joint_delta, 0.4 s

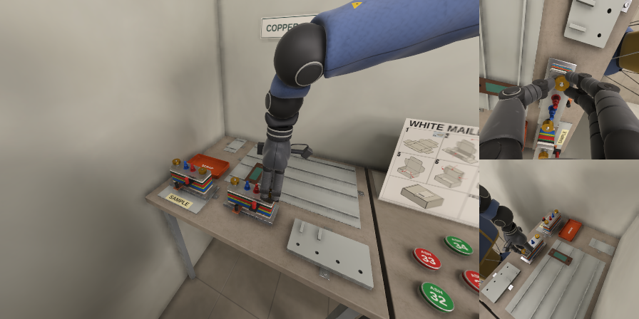R joints 134 27 -109 132 -65 30 24, 520 -44 110, 0 0 -100, -99 16 0, 15, tips 0 -18 176, 15 20 178, -15 20 178. Torso joints 440. Base. Head 7 34. Camera 143 6 470, 82 10 -56, 12 -99 0

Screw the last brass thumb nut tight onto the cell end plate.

R487509517503484497934485t500531484i500474489m500473489 B500500500
